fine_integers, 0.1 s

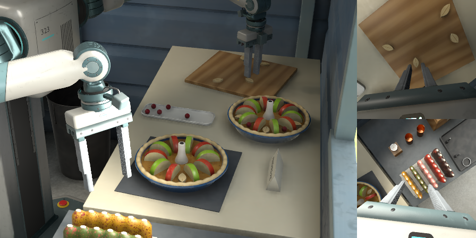R 577 -453 219, 15 -9 -99, -50 -87 0, 80. L 579 510 55, 0 0 -100, 44 90 0, 32. Base. Camera 1140 -1304 958, -37 78 -51, 90 43 1
57702,-45321,21910,29796,-7965,2559,8019,57916,51022,5529,-7162,-30579,-49,3246,0,0,0

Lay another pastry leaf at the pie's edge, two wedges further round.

57686,-45315,21916,29802,-7962,2544,8019,57880,50995,5473,-7160,-30570,-43,3247,-1,-4,4
